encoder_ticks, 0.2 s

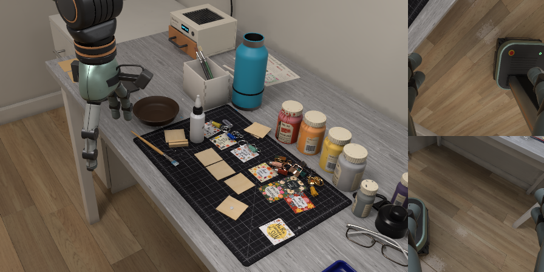R joints -16 50 81 119 -69 -30, 395 -346 909, 30 83 -46, 95 -21 24, 126, tips 0 -75 146, 12 74 147, -12 74 147. L joints -22 82 121 72 -74 121, 357 416 984, 1 -1 -100, -2 -100 1, 122, tips 0 70 146, 12 -69 147, -12 -69 147. Torso joints 810. Camera 607 -136 1444, -12 78 -61, 98 18 3
1866,2612,2972,3407,1258,1707,126,0,-75,146,12,74,147,-12,74,147,1797,2986,3429,2865,1204,3426,122,0,70,146,12,-69,147,-12,-69,147,810

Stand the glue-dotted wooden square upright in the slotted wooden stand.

1868,2609,2969,3405,1256,1707,126,0,-75,146,12,74,147,-12,74,147,1888,2853,3376,2807,1106,3316,104,0,60,146,12,-58,147,-12,-58,147,811
